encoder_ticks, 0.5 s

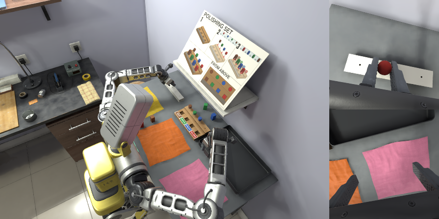R joints 132 48 -109 101 -61 98 -130, 408 -225 968, 0 0 -100, 0 -100 0, 110. L joints 96 69 -93 88 -100 59 -158, 573 419 848, 58 0 -82, 1 -100 0, 24. Torso joints 238. Base. Camera 11 -500 1881, 30 55 -78, 88 -48 -1
3549,2597,803,3199,1354,3158,571,110,3144,2833,986,3047,907,2725,256,24,238,0,0,2048

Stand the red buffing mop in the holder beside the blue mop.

3549,2597,803,3199,1354,3158,571,110,3175,2816,1007,3093,892,2787,313,21,238,0,0,2048
